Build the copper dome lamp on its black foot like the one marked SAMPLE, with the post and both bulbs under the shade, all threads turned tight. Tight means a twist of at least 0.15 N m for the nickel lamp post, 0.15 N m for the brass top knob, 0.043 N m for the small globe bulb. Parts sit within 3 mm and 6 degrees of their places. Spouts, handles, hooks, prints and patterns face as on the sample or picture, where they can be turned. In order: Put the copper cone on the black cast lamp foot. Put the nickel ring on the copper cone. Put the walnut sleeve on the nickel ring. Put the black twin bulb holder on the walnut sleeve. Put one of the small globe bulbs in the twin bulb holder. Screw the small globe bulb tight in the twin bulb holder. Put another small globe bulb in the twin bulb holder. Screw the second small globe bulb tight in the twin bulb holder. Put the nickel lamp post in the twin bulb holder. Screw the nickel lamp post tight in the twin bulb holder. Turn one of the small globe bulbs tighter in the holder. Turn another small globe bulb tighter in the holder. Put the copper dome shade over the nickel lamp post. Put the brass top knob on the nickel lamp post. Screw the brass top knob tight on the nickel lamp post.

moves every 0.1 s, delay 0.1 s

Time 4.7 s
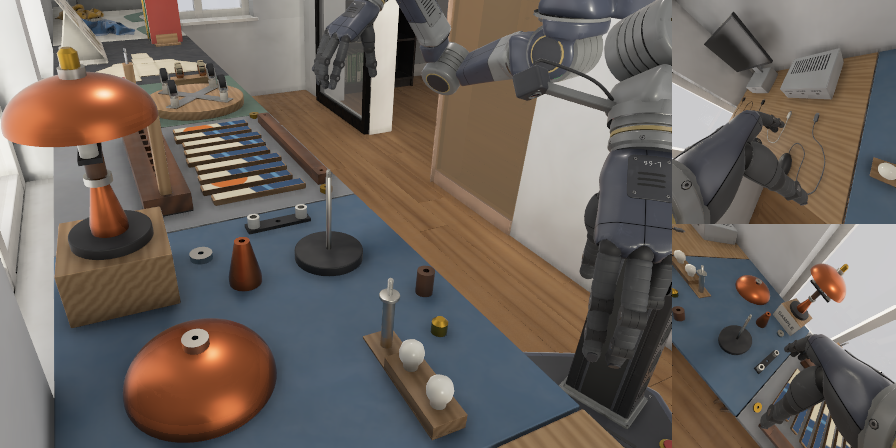C531 R509574510500600500427500431096t515488623i521606624m504606625r487606622l472604602e566582558 L560580343500600500529500596096t515512623i523394624m506394625r490459566l479461560e638563359

Ri502500500m502500500r502439465l506443491
Rr503455448l507443463
Rl504470455
Rl500494469
Rl500500491
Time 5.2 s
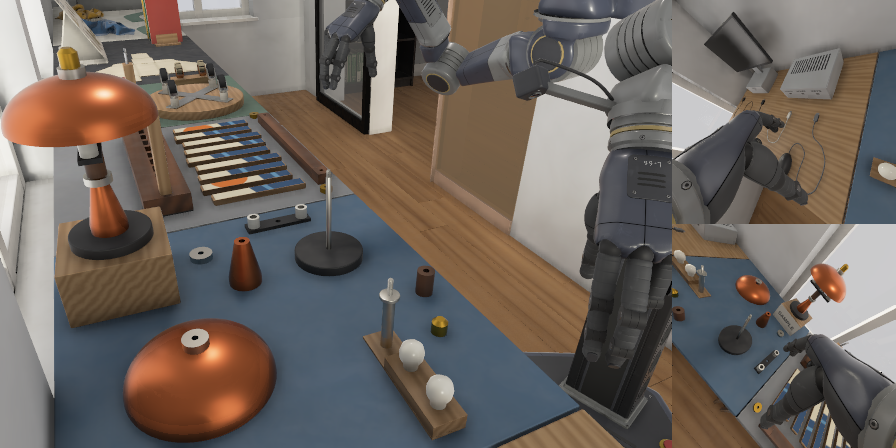C531 R509574510500600500427500431096t515488623i523606624m506606625r490540571l478538567e566582558 L560580343500600500529500596096t515512623i523394624m506394625r490459566l479461560e638563359

Rr500500496l501500496
B503495500
B510484500
B517471500
B523460500
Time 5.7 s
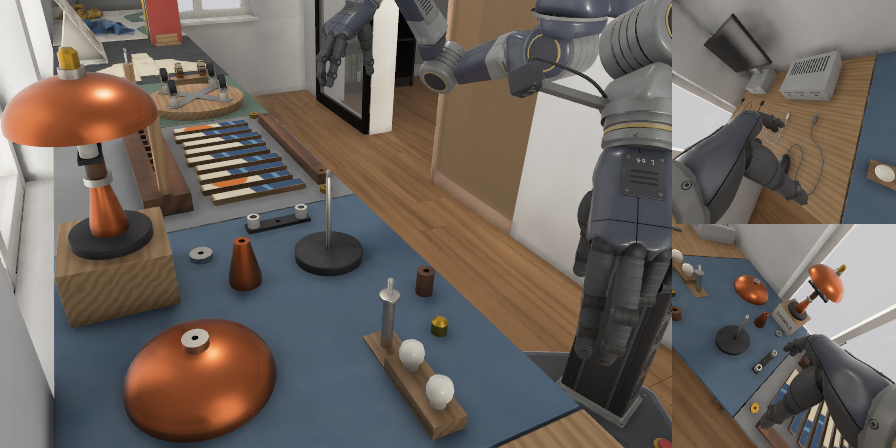C531 R506573510500600500427500431096t515488623i523606624m506606625r490540567l479539560e563582558 L557579343499600500529500596096t515512623i523394624m506394625r490459566l479461560e635563360

B528453500
B530450499
B529452499
L504499500500499500500 B526457500
L505498499 B521465500
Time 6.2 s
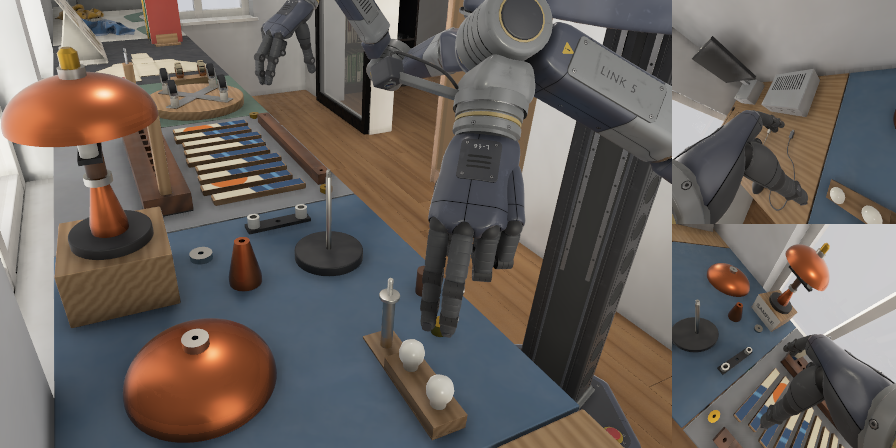C531 R475574520501600500427500431096t515488623i523606624m506606625r490540567l479539560e535582566 L526580353500600500529500596096t515512623i523394624m506394625r490459566l479461560e607563368

B514476500
B506489500
hold
hold
hold
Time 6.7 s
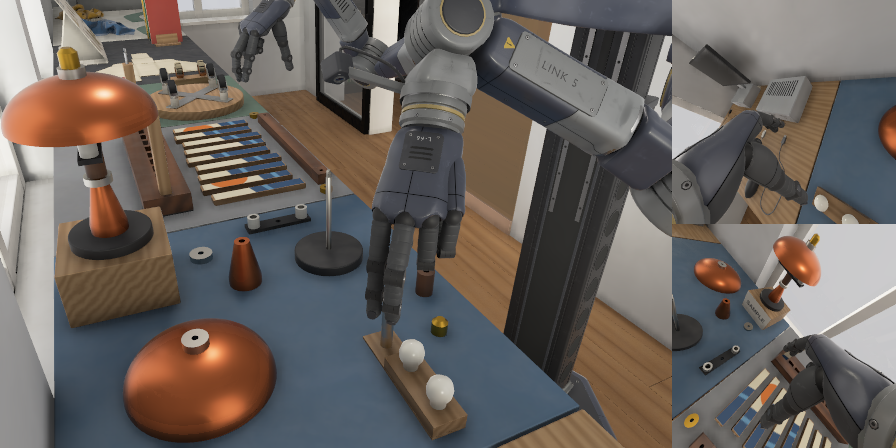C531 R467574522500600500427500431096t515488623i523606624m506606625r490540567l479539560e523582570 L517579355500600500528500596096t515512623i523394624m506394625r490459566l479461560e595563371

hold
hold
hold
hold
hold
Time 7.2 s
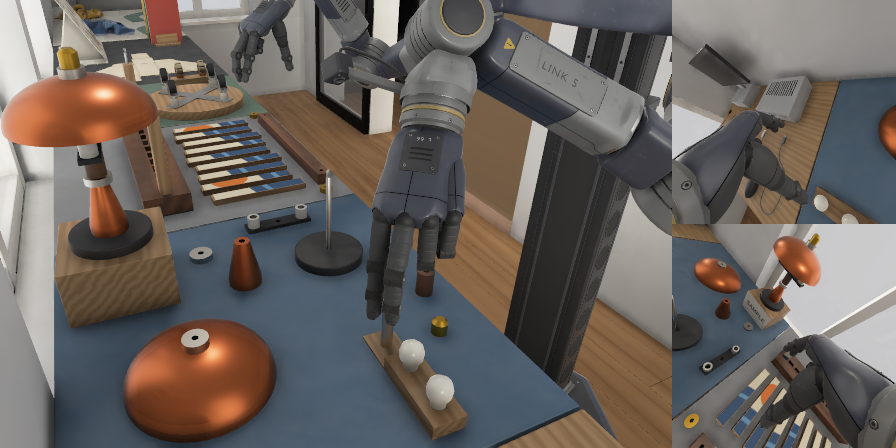C531 R466574522501600500427500431096t515488623i523606624m506606625r490540567l479539560e523582570 L516580355500600500528500596096t515512623i523394624m506394625r490459566l479461560e594563372

hold
L499498504t500498501i500504501m500502500
L495496509500501500500t500490501i500514501m500511500
L490498518500503502500t500489501i501514501m500512500
L485503527501506503500t500487501i501511500m500512500
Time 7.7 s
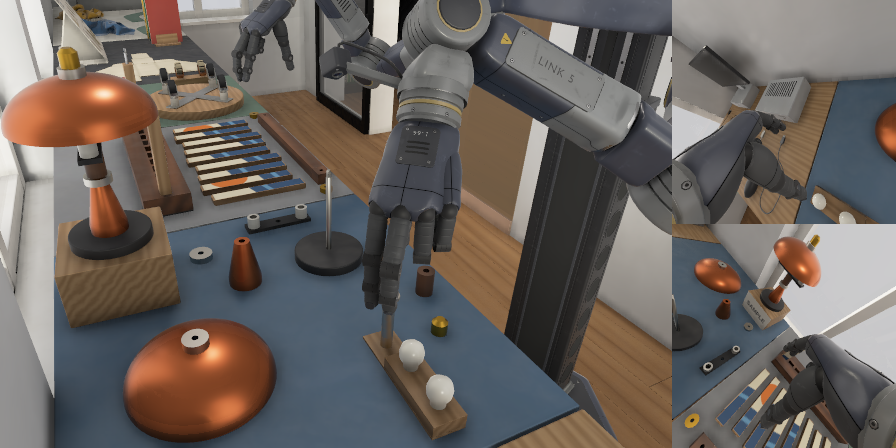C531 R467574522500600500427500431096t515488623i523606624m506606625r490540567l479539560e523582570 L516579357500600500529500596094t515508624i523401626m506398625r490459566l479461560e593563372

L479508536502509504500t500489500i500504500m500510500
L475511542502511505500t500495500i500504500m500505500e487508511
L474514544502512506500t500499500i500499500m501500500
L474515544503513506500t500496500i500503500m500502500l500500499
L474515543504513505500t500498500i500501500
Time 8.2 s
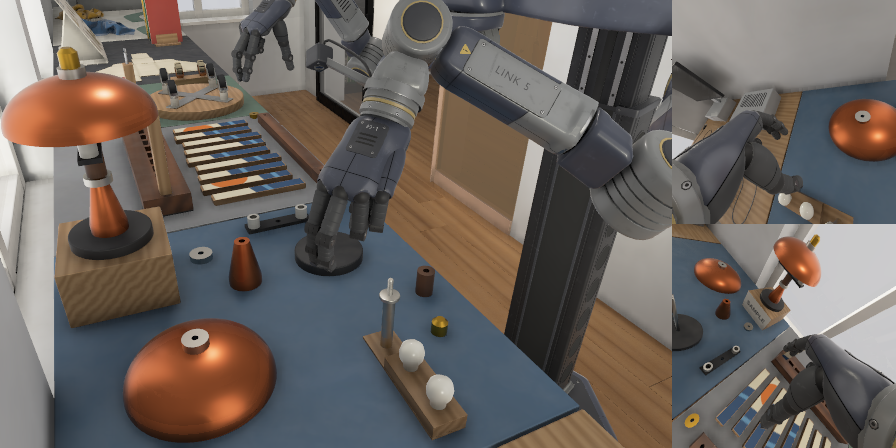C531 R467574522500600500427500431096t515488623i523606624m506606625r490540567l479539560e523582570 L501585379492600504547500588069t515495625i524412626m506411625r490459566l479461560e587567378

L474516543503513505500t500495500i500502500m500503500
L474518543503513506500t500501500i500499500m501500500e488512515
L474518543504512506500t500501500i500500499m501500500e489510515
L474518542505512505500e488510517
L474518542504513505500m499500500e488511519
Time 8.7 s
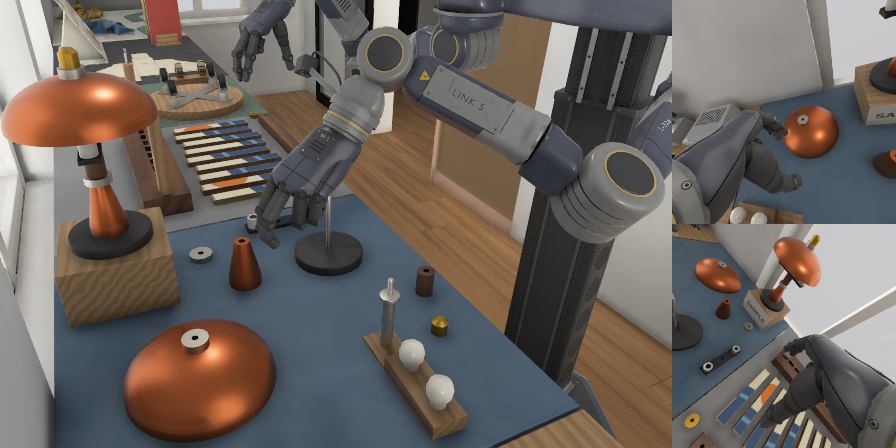C531 R467574522500600500427500431096t515488623i523606624m506606625r490540567l479539560e523582570 L486594403485598514567500575064t515492625i524414625m507413625r490460566l479461559e580574386

L475520542504513504500i500500501e488510520
L475520542505512504500i500500501e488508521
L475521541505512504500
L475521539505512504500
L478520535505511504500
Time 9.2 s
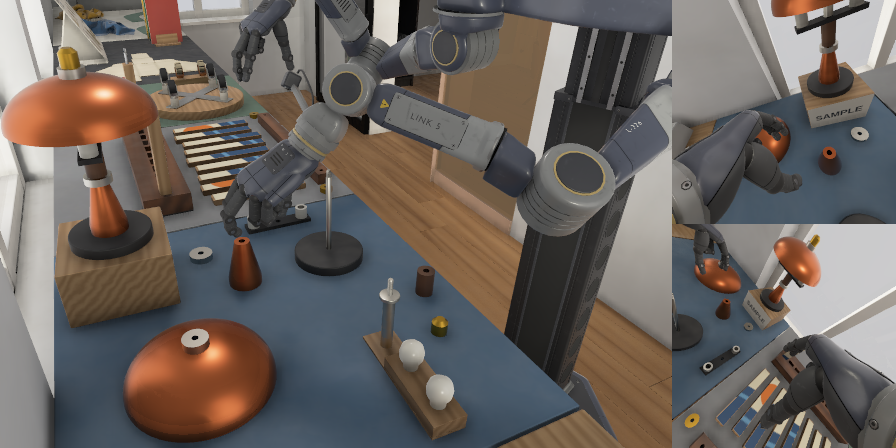C531 R467574522500600500427500431096t515488623i523606624m506606625r490540567l479539560e523582570 L471605426483595526582500557064t515493625i524414626m506413625r490460566l479461559e573579397

L482519530504510504500
L487517521503507503500
L492515513503505502500
L497513506502504501500
L500509501501503501500
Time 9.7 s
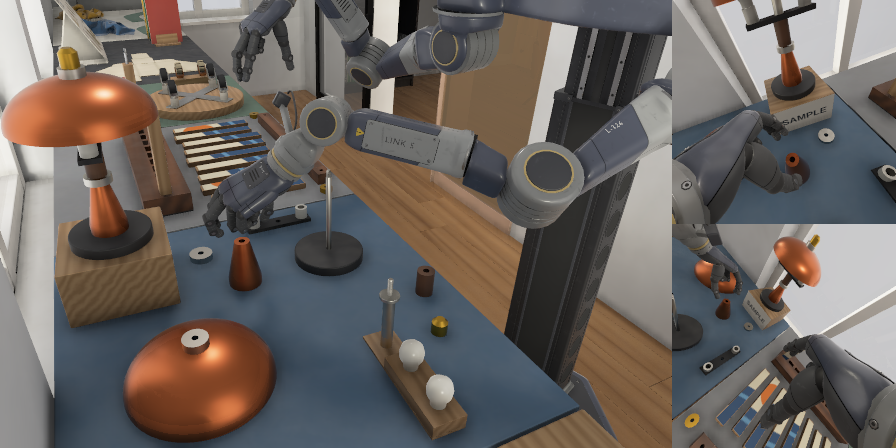C531 R467574522500600500427500431096t515488623i523606624m506606625r490540567l479539560e523582570 L463615439483592535590500544064t515493625i524414626m506413625r490460566l479461559e569582407

L502504499
L502501499
hold
hold
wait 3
L503498500
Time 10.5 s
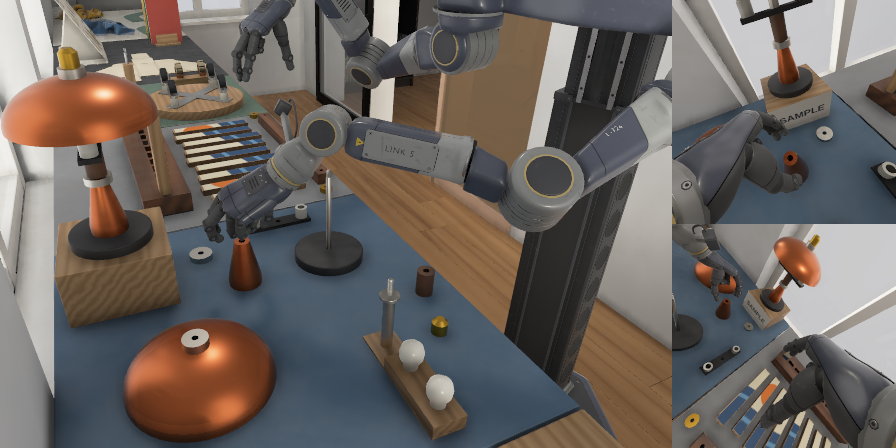C531 R467574522500600500427500431096t515488623i523606624m506606625r490540567l479539560e523582570 L463617439483592535591500542064t515493625i524414626m506413625r490460566l479461559e570584407

hold
hold
hold
L502502500t500496500i500504500m500505500
L502505500
L501511500t500496500i500504500
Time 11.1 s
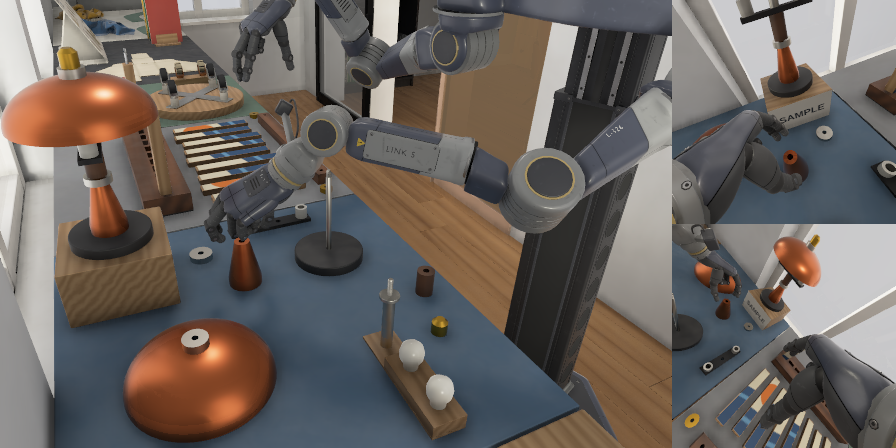C531 R467574522500600500427500431096t515488623i523606624m506606625r490540567l479539560e523582570 L463618439483592535591500542060t515491625i524416626m506416625r490460566l479461559e570584407

L501516500t500497500i500501500
L501519500t500490499i500504499m500505499r500500498l500499498e501504502
L502521500t500498500i500501500m500502500r500501500l500500501
L502521500t500502500m500499500r500500501l500500501
L501518501t499498500i500504500m500503500
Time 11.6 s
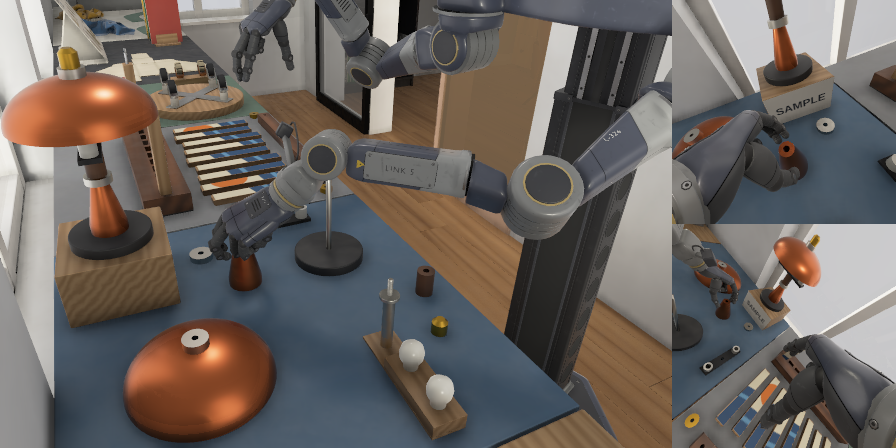C531 R467574522500600500427500431096t515488623i523606624m506606625r490540567l479539560e523582570 L463627439483592535591500542048t516483624i524420625m506421625r490460565l479461558e571587408

L501512500m500505500
L501507500501500500500i500505500
Lt500496500i500505500m501505500
L502500500t500496500i500505500m501499500
Li500505500m500498500
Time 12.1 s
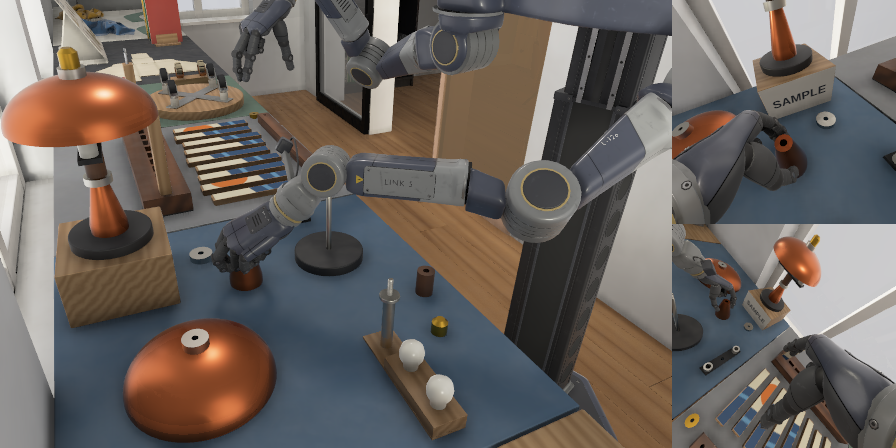C531 R467574522500600500427500431096t515488623i523606624m506606625r490540567l479539560e523582570 L463633439484592536591500542040t515481624i524426625m506425625r490460566l478461560e572589409

Lt501495499i500502499m500503499
Lt502485497i499508498m499509498r500500497l501500498
Lt502480496i499510498m500511498
Lm500509498r500500497l501500497
Lt502480495i498511498m500510498r500500497
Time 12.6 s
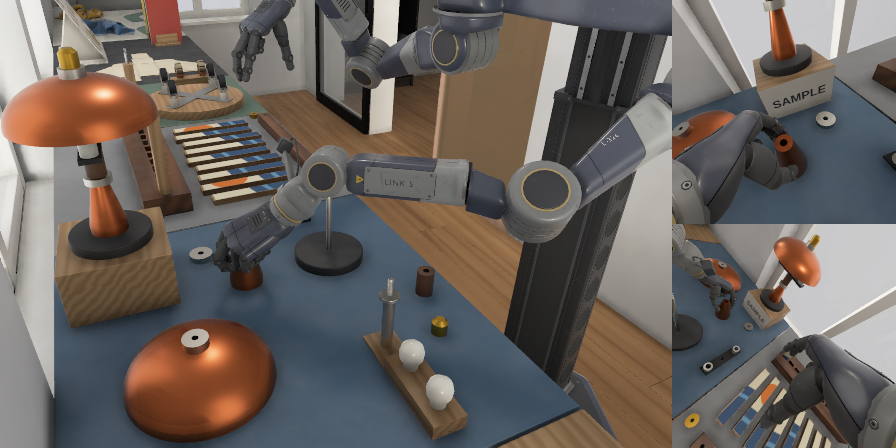C531 R467574522500600500427500431096t515488623i523606624m506606625r490540567l479539560e523582570 L463633439484592536591500542037t515479624i524427625m506427625r490460564l479461558e572589409

Lt502480495i498512498r500500497l501500497
Lt502479495r500500497
L501498500t502478494m500510497r500500497l500500498
L501496500i499512497l500500498
L502492500t502477494m500511497r500499497l500500498
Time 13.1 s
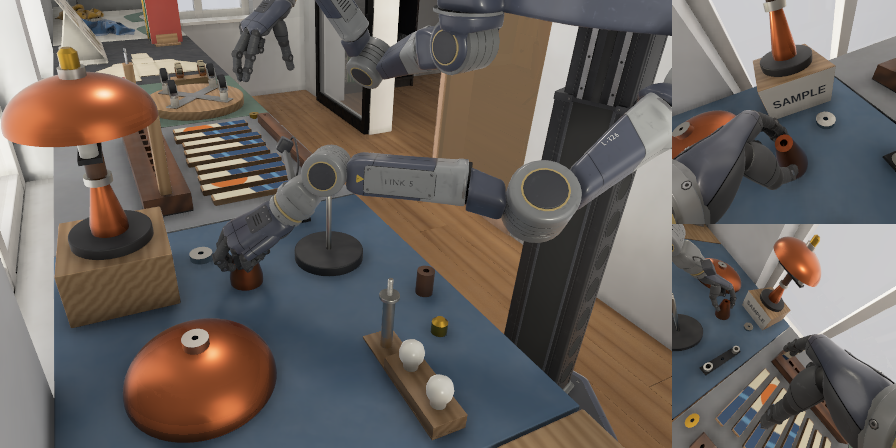C531 R467574522500600500427500431096t515488623i523606624m506606625r490540567l479539560e523582570 L463633439484592536591500542036t515479624i524428626m506427625r490460559l479461554e572589409

L502484501l500499498
L503476501500502500500t502476493i498513497m499511496
L506465503500504500500t503474493m499512496r499499499l500499499
L509458504500506500500t503472491i498515496m499513495l500499499
L514453507500508500500r500498499e500484487
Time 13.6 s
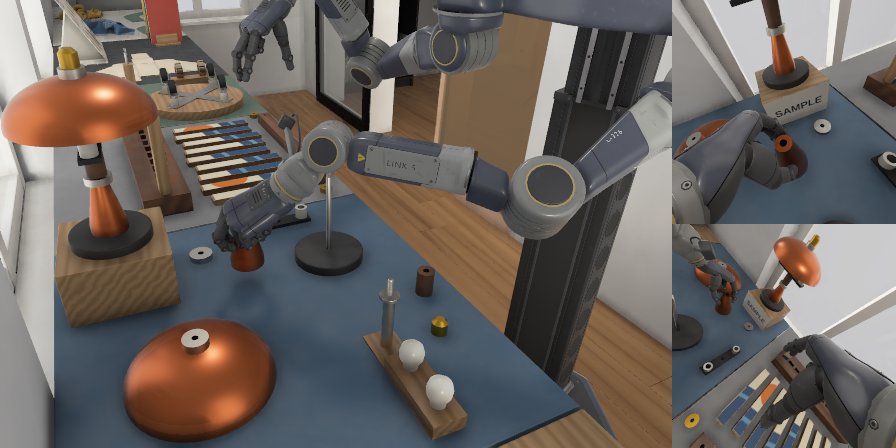C531 R467574522500600500427500431096t515488623i523606624m506606625r490540567l479539560e523582570 L464621440485592537592500539036t515478624i524428625m506427625r490459557l478459551e571587407

L519452509500509500500l500499499
L523453511500509500500l500499500
L526455514500509500500
L529458516500509500500
L532461517500509500500
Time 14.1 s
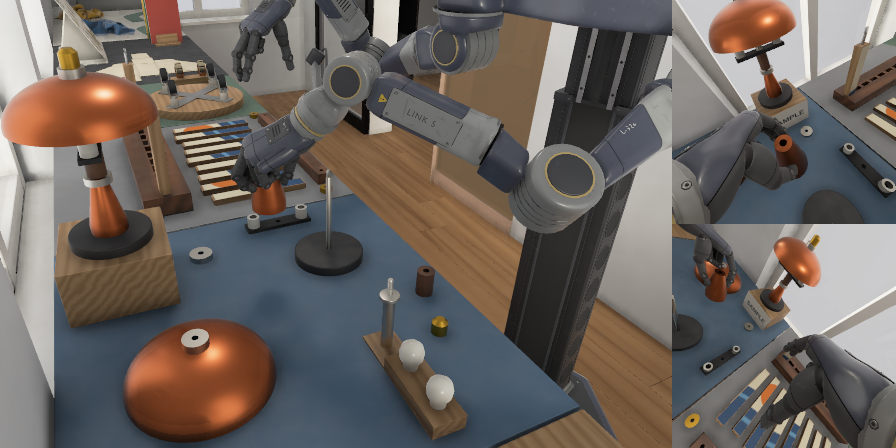C531 R467574522500600500427500431096t515488623i523606624m506606625r490540567l479539560e523582570 L475596446491592538597500523035t515478624i524428625m506427625r490457556l478458551e572580401

L534465518500509500500e502490491
L536469519501509500500e502490491
L535477518501508499500
L532486517500507499500
L524498513500505500500
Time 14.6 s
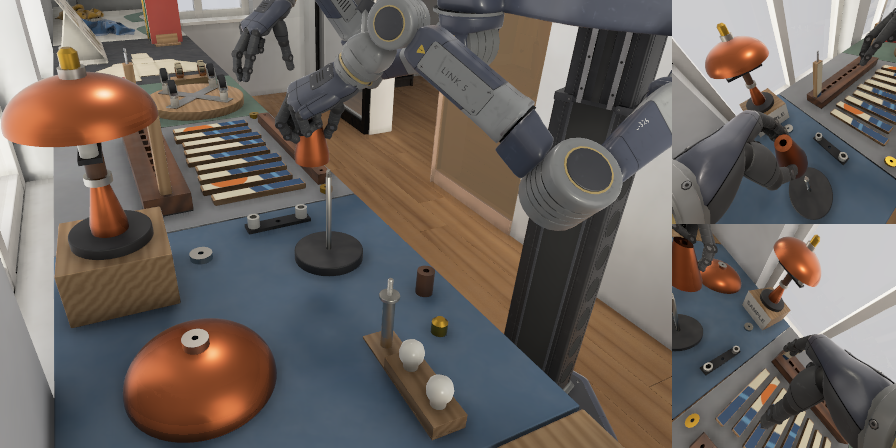C531 R467574522500600500427500431096t515488623i523606624m506606625r490540567l479539560e523582570 L492582455496592539600500509035t515478624i524428625m506427625r490457556l478458551e573576396

L517508509501504500500
L509511505501503500500
L504508502500502500500
L502504500
hold
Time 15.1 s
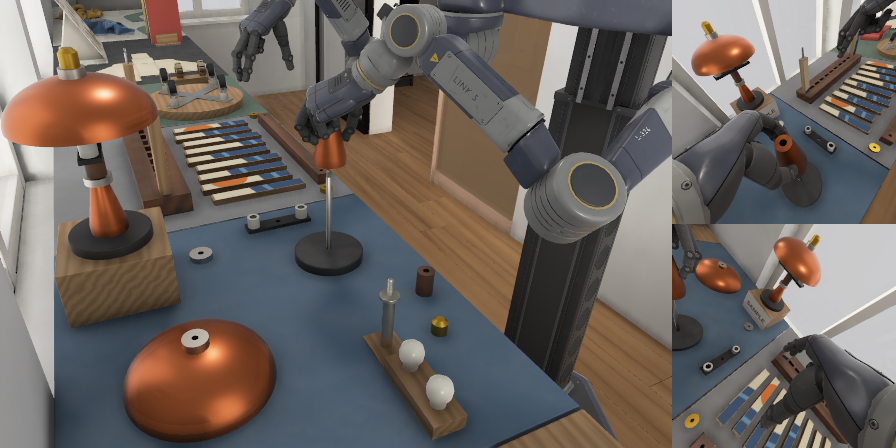C531 R467574522500600500427500431096t515488623i523606624m506606625r490540567l479539560e523582570 L499585459499592539600500502035t515478624i524428625m506427625r490457556l478458551e575580395

hold
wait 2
L501501499
L500503499
L500505499499500500500
L500506500
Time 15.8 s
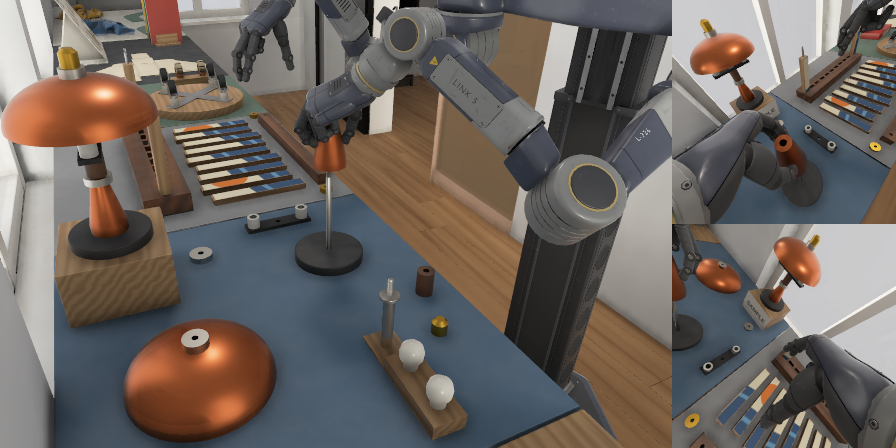C531 R467574522500600500427500431096t515488623i523606624m506606625r490540567l479539560e523582570 L499586459499592539600500502035t515478624i524428625m506427625r490457556l478458551e576581395

L501508500
L501509500500500501500
L501511500
L502514500
L502519500e506510498
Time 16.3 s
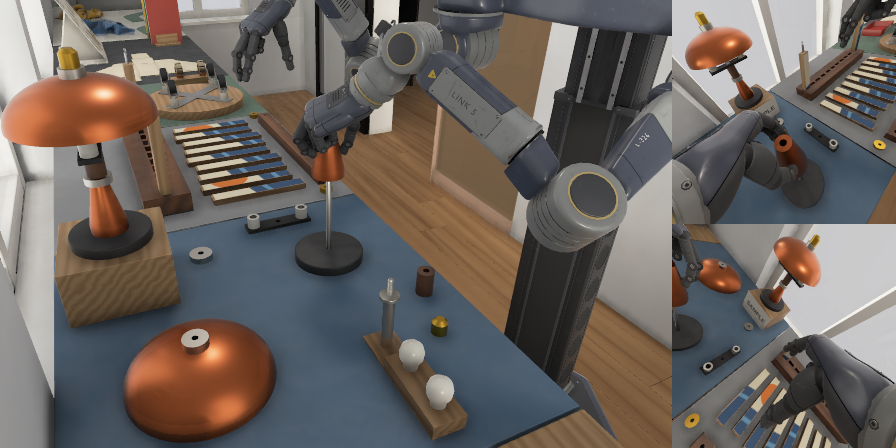C531 R467574522500600500427500431096t515488623i523606624m506606625r490540567l479539560e523582570 L498591459499592539600501502035t515478624i524428625m506427625r490457556l478458551e577584395

L502523500e507511498
L502528500
L501532499
L501534499
L501533500
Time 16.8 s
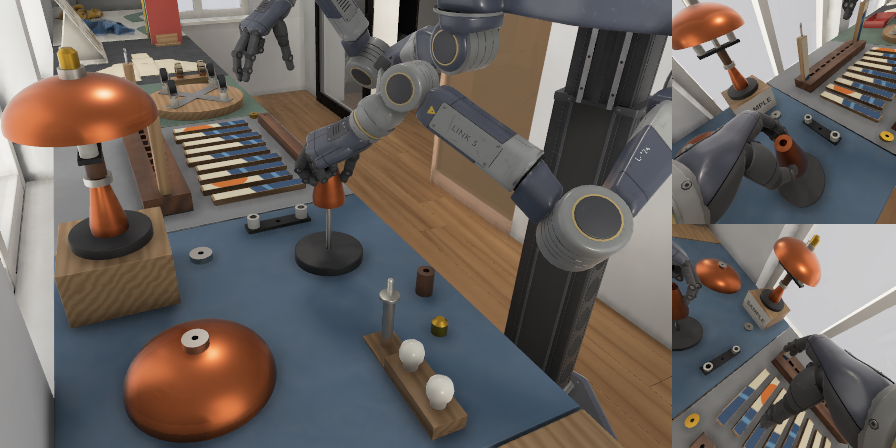C531 R467574522500600500427500431096t515488623i523606624m506606625r490540567l479539560e523582570 L499603459499592539600501502035t515478624i524428625m506427625r490457556l478458551e581592394

L502533500
L502533500e510514502
L501529500e508511501
L501524500
L502516500
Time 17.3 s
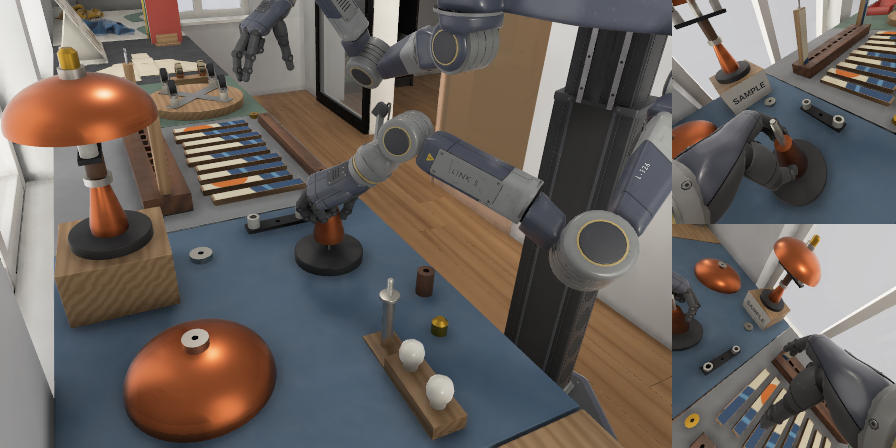C531 R467574522500600500427500431096t515488623i523606624m506606625r490540567l479539560e523582570 L499623459499592539600501502035t515478624i524428625m506427625r490457556l478458551e587601396

L502508500
L501502500
hold
hold
hold
R500499496t500504501i500493501m500496500 Lt502479495i498511498m500510497
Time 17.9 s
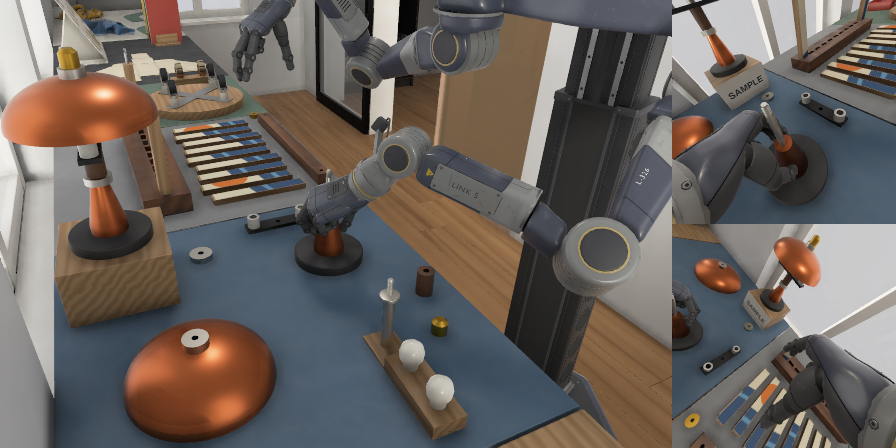C531 R467574522500600500427500431096t515488623i523606624m506606625r490540567l479539560e523582570 L499628459499592538600501502035t515478624i524428625m506427625r490457556l478458551e589603396

R498499491500501500500t500512501i500485501m500488500 Lt501493499i499504499m500504499
R494506482500505500500i500486500m500488500 Lt500501500i500499500m500499500
R490514474500509500500t500513500i501489500m500488500 Lt500502500i500498500m500498500
R487522467500514501500t500507500m500489500 L501493500t500503500i500497500m500496500
R486527463500517501500t500506500m500495500 L501486500t500503500i500496500m500496500
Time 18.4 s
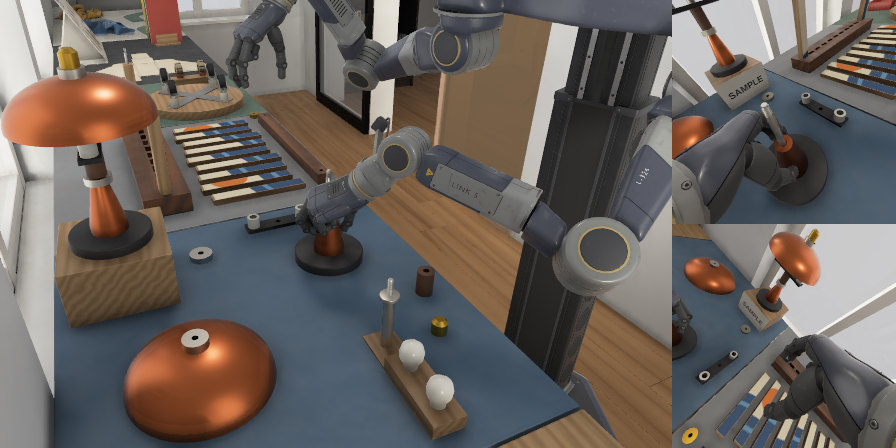C531 R463577515501600500422501437075t515501624i523589625m506593625r490540567l479539560e520583567 L499628459499592538600501502040t515481624i524426626m506426625r490457556l478458551e589603396

R486529462500518501500t500502500m501500500e488510484 L502477500t500508500i500493500m500493500r500502504l501502502
R486531462500519501500t500507500i499497500m500499500r500500499l500500499e486508482 L502469500r500501504l500501503
R486532463500519501500t500502500i500499500m500498500 L501459500t501504500r500502507l500502505
R486532463499519500500t500505500i500498500m500496500 L501452500
R485532463500519500500t500499500i500501500m500499500 L502451500498501500500r499500503e483470497
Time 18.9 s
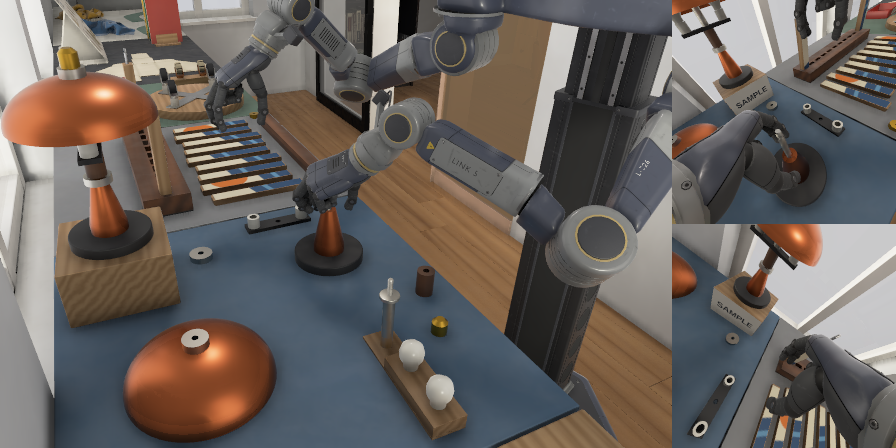C531 R455594495500600500406500466061t515509624i524584626m506587625r490540566l479539559e512588557 L499614459498592539600501502055t515488624i524419626m506418625r490459561l478460554e584597395

R485533464500519501500 L503455500497501500500t500498500r500500503l501501504e484470498
R486533464500519501500 L507464497496500500500t500494500i500502500m500502500r500500502l501500503e489475497
R487534464500519501500 L515474493495500500500t500498500
R487534465500519501500 L527485484494500500500t500495500i500503500m500503500
R487534466500519501500 L537496478494500499500t500501500i500501500m501501500
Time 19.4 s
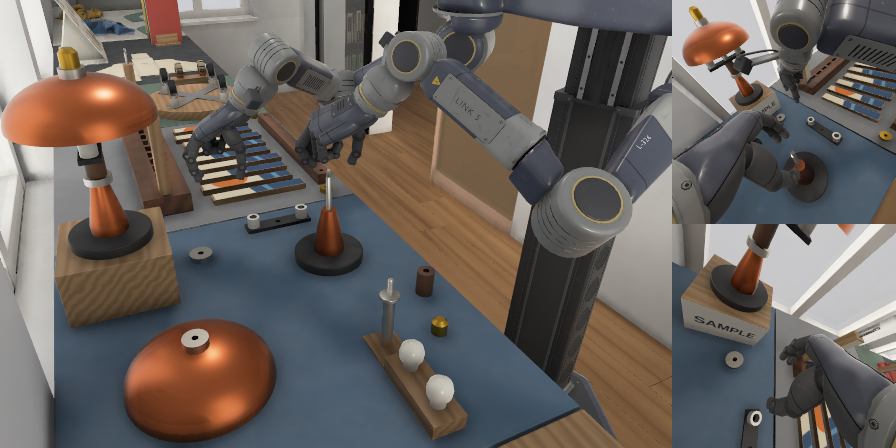C531 R446613475500600500400500502062t515509624i524585626m506585625r490540566l479539559e503593540 L501593457499595533600501501050t515485624i524420626m506419625r490460566l479461559e578584393

R488533469500518501500e490503462 L542507475493500499500
R490531473500516500500e492501465 L544515474492500499500
R493526481500513500500 L543522475492500499500
R496522488500510501500 L541527476492500499500e535518482
R498515495499507501500 L538532478492501499500e538520485
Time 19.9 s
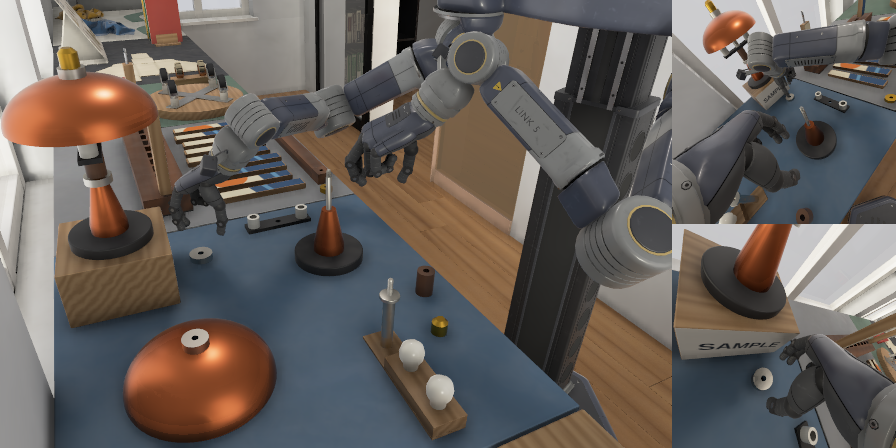C531 R440629460500600501405500530062t515509624i524585626m506585625r490540566l479539559e498595520 L521596445499598521600501502049t515485624i524421626m507421625r490460566l479461559e591590382

R501510499499504500500 L535536481492501499500e539522490
R502504500 L528539485492500500500e537522495
L521540489493500500500
L512535494494500499500
L506528498495500499500
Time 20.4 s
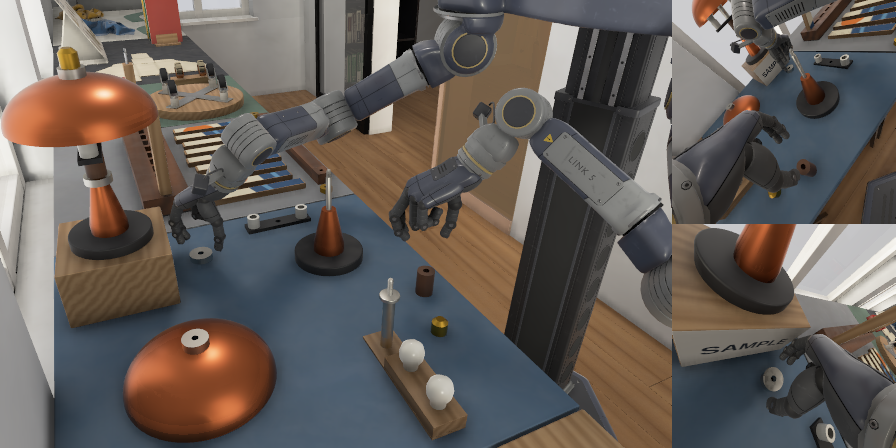C531 R439636458500600500408500539062t515509624i524585626m506585625r490540566l479539559e499597517 L538616434499600507600500501050t515485624i524421626m507421625r490460566l479461559e612602378

L503520500497500500500
L502512500498500500500
R501499500 L501505500
hold
hold
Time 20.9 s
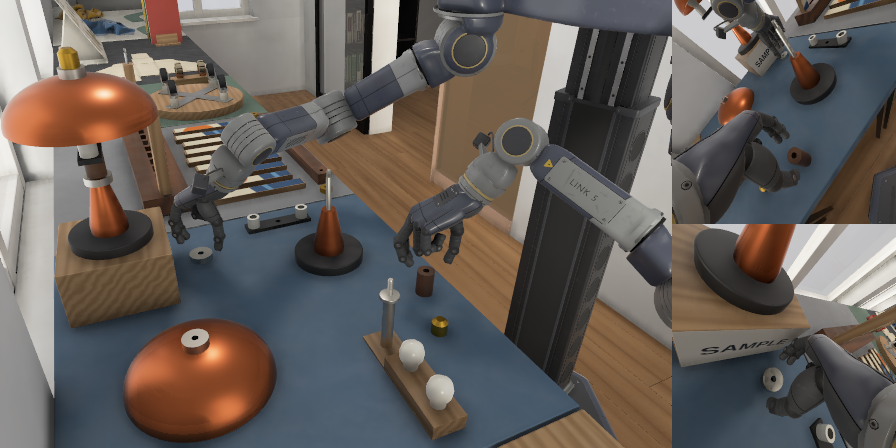C531 R439635458500600500408500539062t515509624i524585626m506585625r490540566l479539559e499597517 L540628433500600500600500501050t515485624i524421626m507421625r490460566l479461559e616606379

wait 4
R502498501 L501500500
hold
hold
hold
R501502500t500505500i500496500m500495500
R501506500
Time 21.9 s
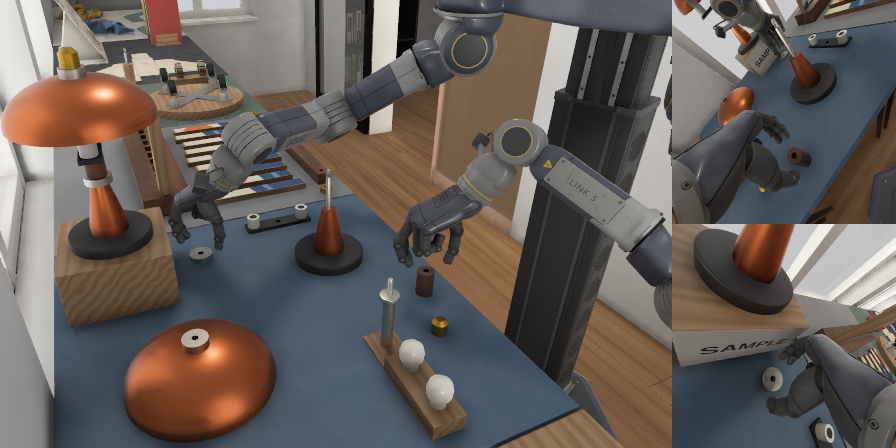C531 R439635458500600500408500539062t515509624i524585626m506585625r490540566l479539559e499597517 L540628433500600500600500501050t515485624i524421626m507421625r490460566l479461559e616606379

R501511500501500501500t500501500i500501500m500499500
R500514500t500505500i500498500m500498500
R500513500t500503500i500497500m500496500
R501508501500501500500t500504500i500495500m500495500
R501503501t500504500i500495500m500495500
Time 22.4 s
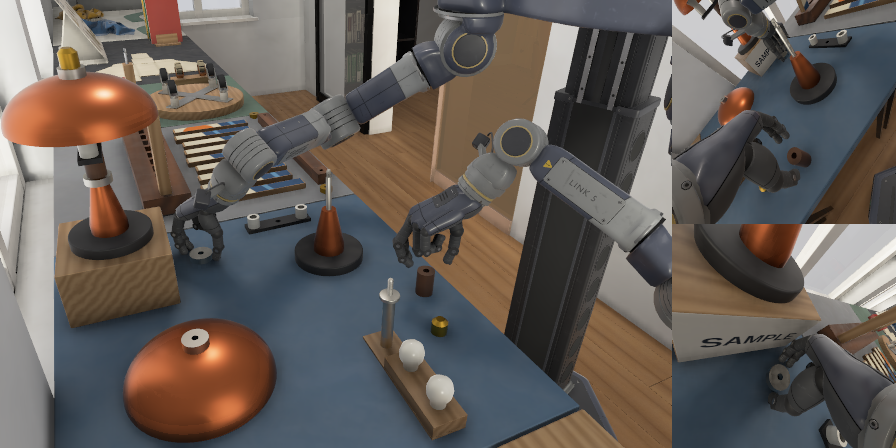C531 R439642458500600501408499539050t515515624i524580626m506579625r490540566l479539559e500599517 L540628433501600500600499501050t515485624i524421626m507421625r490460566l479461559e616606379

R501500500i500495500m500495500
Rt500504500i500494500m500495500
Rt500504500i500494500m500495500
Rt500504500i500494500m500495500
Rt500504500i500494500m500495500
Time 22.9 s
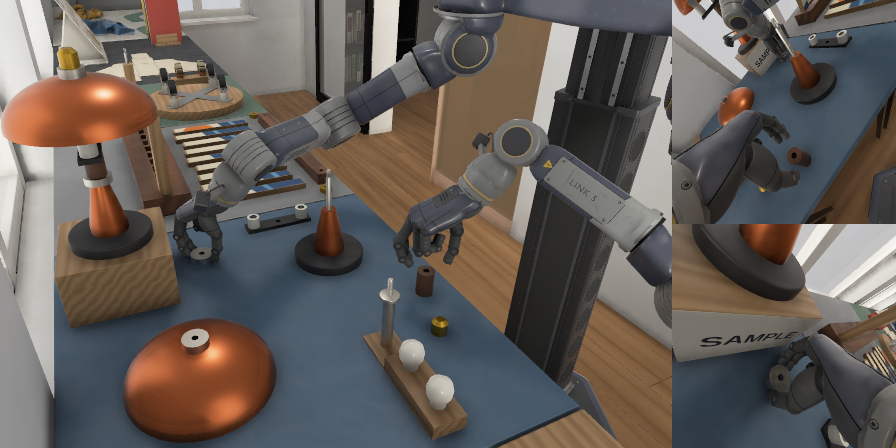C531 R439642458500600501408499540038t515519625i524572626m506571626r490540566l479539559e501600517 L540628433500600500600500501050t515485624i524421626m507421625r490460566l479461559e616606379

Rt500504499i500497499m500498499
Rt501513498i499494499m500495498r500501498l500501499
Rt501521495i499491497m500492496r500500497l501500497
R501498500t502523495i499490498m500491497r500500497l501500497
R501495500t502523494i499488497m499490497r500500497l501500498
R503490504500499501500r500500497l500500498
R506485511500498501500r500500497l500500498
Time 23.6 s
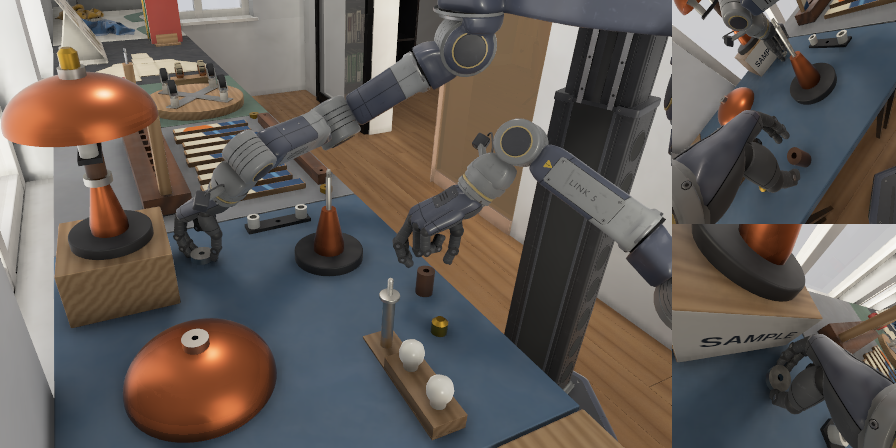C531 R439642458500600501408499540034t515521624i524570626m506569625r490540563l479539556e501599517 L540628433501600500600499501050t515485624i524421626m507421625r490460566l479461559e616606379

R509482521500495500500r500500497l500500498e503498524
R513479532500491500500e508500537
R518478540500488500500i498487497r500501498l500501498e515503544
R521478544500487499500e521505546
R523477544500486499500t503520495i497485496m501496498r499501498l500501498e525503545
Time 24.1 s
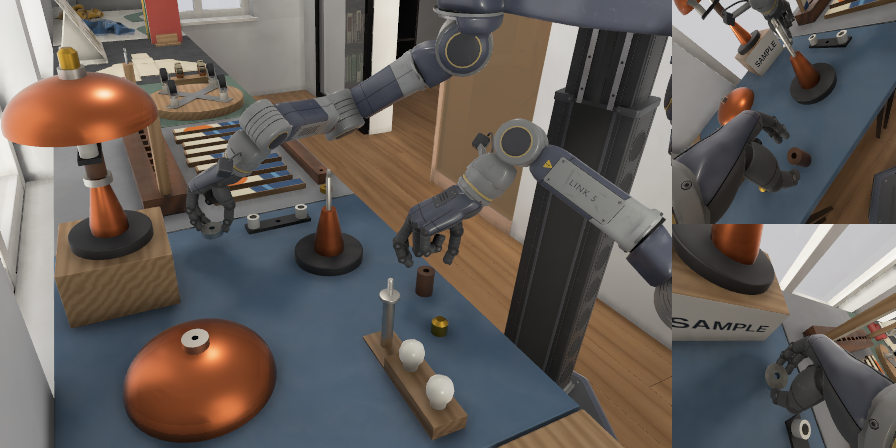C531 R444632471499600500404499528031t515523624i525571626m505565624r491540559l479540553e505600533 L540628433501600500600499501050t515485624i524421626m507421625r490460566l479461559e616606379

R524475543500486500500e528501543
R527474540500486500500e529499540
R531473536501485499500m500496499r500502499l500501499e529497535
R535470529501485499500e526495529
R538467518500486500500e520493523
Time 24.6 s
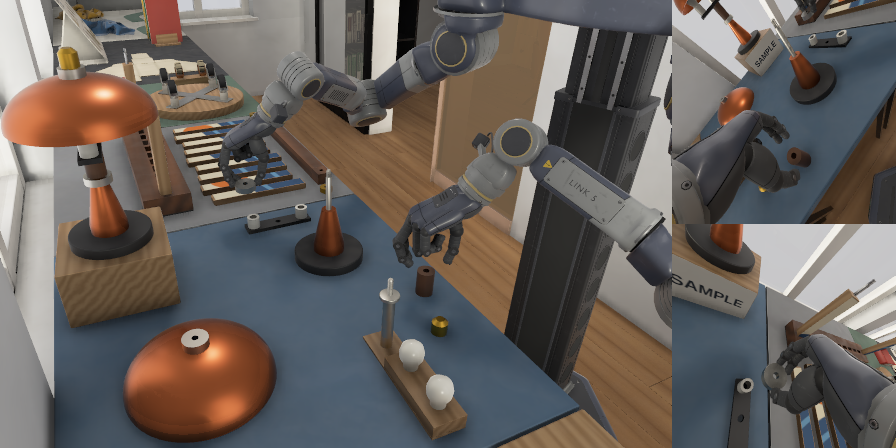C531 R458619494499600500400499501031t515523624i525572626m506565624r490541556l478541551e521601556 L540628433501600500600499501050t515485624i524421626m507421625r490460566l479461559e616606379

R541467504500486500500e509491515
R541469488500485499500e495488506
R539472475500485499500e481485497
R535475465500486499500e469481488
R532478460500486499500e463468489
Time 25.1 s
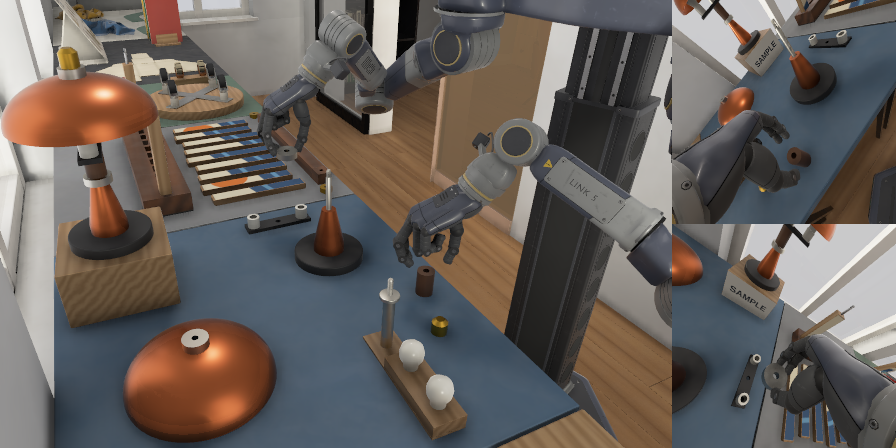C531 R479603493499600500403499474031t515523624i525572626m506565624r490543556l478542551e523596562 L540628433501600500600499501050t515485624i524421626m507421625r490460566l479461559e616606379

R530481456500485499500e461455489
R528484455500486500500e462453484
R524487457500487500500e466458477
R521490462500489499500e471474473
R517494469499491499500t504520495i497484495m501497499e480486473
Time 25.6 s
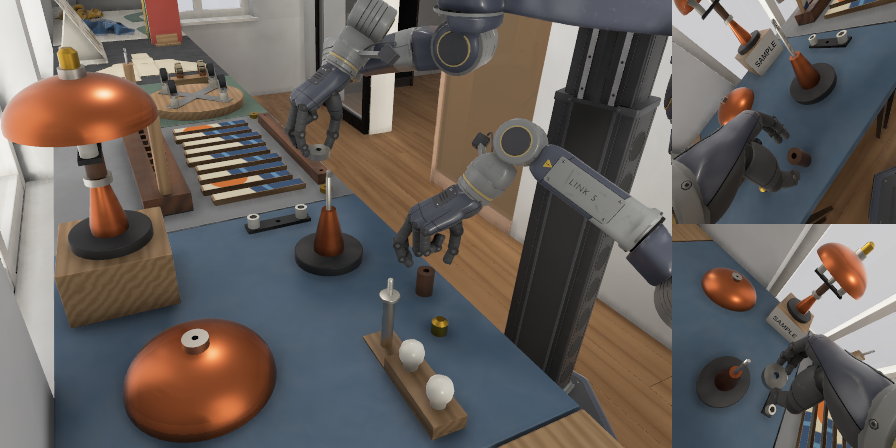C531 R493595473498600501412499452031t515523624i525572626m506565624r490543556l478542551e504575554 L540628433501600500600499501050t515485624i524421626m507421625r490460566l479461559e616606379

R512498478499493500500
R507502488499495500500
R503503495
hold
R501500500
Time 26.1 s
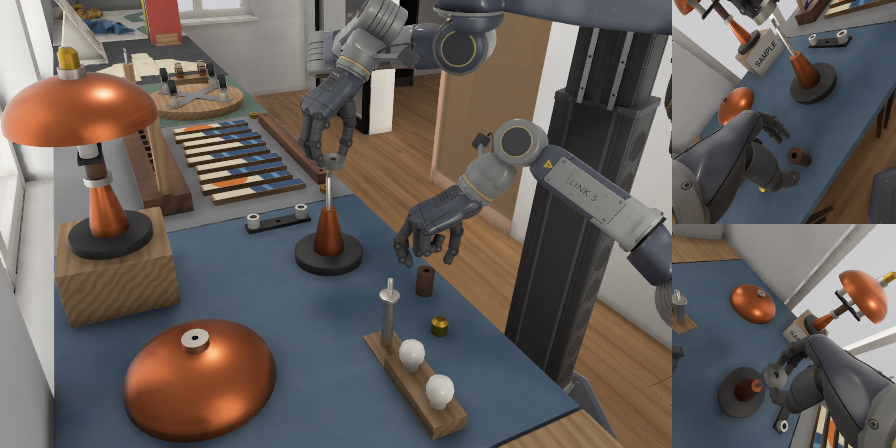C531 R499594460499600500420500440031t516523624i524572625m506565624r490543556l478542551e498572546 L540628433500600500600500501050t515485624i524421626m507421625r490460566l479461559e616606380

hold
hold
hold
R501500501 L501501500t500499500i500501500
R500500502498500499500 L501504500t500494500i500503500m500503500
R498502504497499499500 L501509500t500497500i500504500
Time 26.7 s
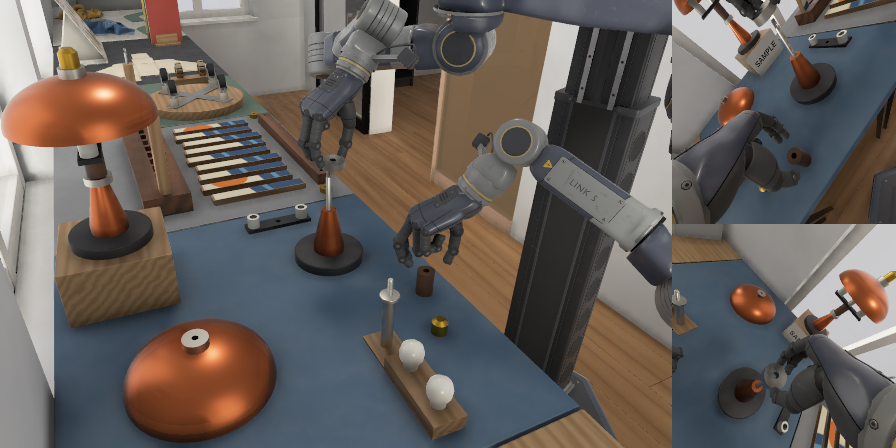C531 R499594460499600500420500440031t516523624i524572625m506565624r490543556l478542551e498572546 L540628433500600500600500501049t515485624i524421626m507421625r490460566l479461559e617606380

R497503505496499499500t501521495m500498500 L502513501t500495500
R497505504497500499500 L502514500t501487498i499507499m499507499r500500498l500500498e508505501
R499506502498500499500 L501513500t500496500i500505500m500505500r500500501l500500501e507504500
R500508500 L501510499t499498500i500505500m500504500r500500501l500500501e505503501
R501510500 L501506500500500501500t499499501i500504500m500504501e504502501
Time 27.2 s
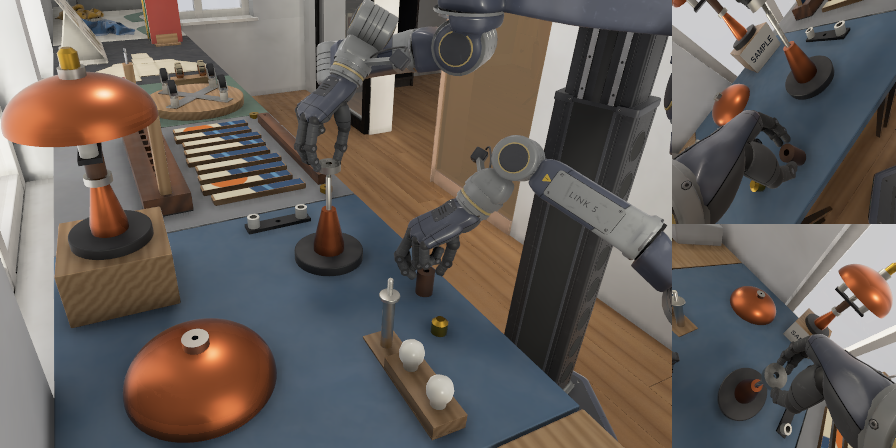C531 R497597462502600495420498440031t515523624i524572625m506565625r490543556l478542551e503578551 L540635433501600500600499501030t516474624i523429625m506428625r490460565l479461559e620608381

R502513500 L501503500i500505500m500504500
R501516500 Lt500496500i500505500m500505500
R501521500 Lt500495500i500505500m500505500
R501524501e512514507 Lt500500499i500499500m500505500
R501524500e511512507 Lt501493498i500503499m500502499l500500499
